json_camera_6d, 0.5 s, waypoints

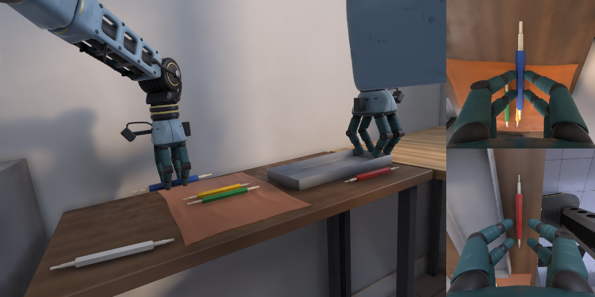R 351 1 589, 11 98 18, 37 13 -92, 22, tips 19 -19 131, 19 19 131, -19 19 131, -19 -19 131. L -108 69 555, 10 98 19, -42 -13 90, 9, tips 19 12 131, 19 -13 131, -19 -14 131, -19 12 131. Base. Camera 216, -11 -98 -18
{"right": {"position": [0.351, 0.001, 0.589], "rotation": [0.922, -0.164, 0.352, 0.373, 0.128, -0.919], "gripper": 0.022, "thumb": [0.019, -0.019, 0.131], "index": [0.019, 0.019, 0.131], "middle": [-0.019, 0.019, 0.131], "ring": [-0.019, -0.019, 0.131]}, "left": {"position": [-0.108, 0.069, 0.555], "rotation": [-0.901, 0.166, -0.401, -0.423, -0.129, 0.897], "gripper": 0.009, "thumb": [0.019, 0.012, 0.131], "index": [0.019, -0.013, 0.131], "middle": [-0.019, -0.014, 0.131], "ring": [-0.019, 0.012, 0.131]}, "base": [0.000, 0.000, 0.000]}

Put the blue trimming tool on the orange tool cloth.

{"right": {"position": [0.351, 0.001, 0.590], "rotation": [0.921, -0.166, 0.351, 0.373, 0.128, -0.919], "gripper": 0.022, "thumb": [0.019, -0.019, 0.131], "index": [0.019, 0.018, 0.131], "middle": [-0.019, 0.019, 0.131], "ring": [-0.019, -0.018, 0.131]}, "left": {"position": [0.012, 0.060, 0.532], "rotation": [-0.923, 0.168, -0.347, -0.370, -0.128, 0.920], "gripper": 0.000, "thumb": [0.019, 0.004, 0.127], "index": [0.019, 0.000, 0.125], "middle": [-0.019, 0.000, 0.125], "ring": [-0.019, 0.001, 0.126]}, "base": [0.000, 0.000, -0.001]}
